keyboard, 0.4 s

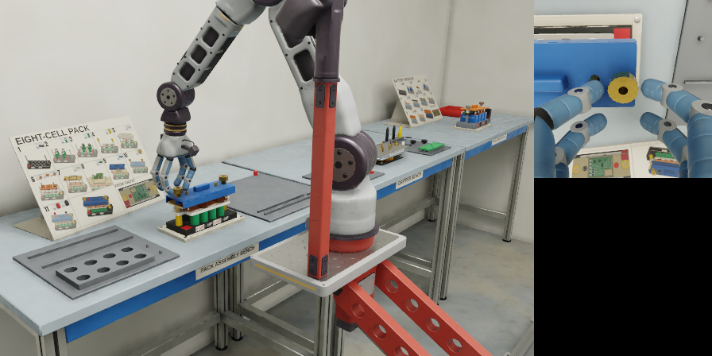R -249 434 1357, -8 99 7, -66 0 -75, 34, tips 18 -25 147, 18 25 147, -18 25 146, -18 -25 146. Base. Camera 1430, 0 29 96, 100 -1 0

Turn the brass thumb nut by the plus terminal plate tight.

> a4 s11 q35 x25 thumb 0 7 0 index 0 -6 0 middle 0 -8 1 ring 0 8 1
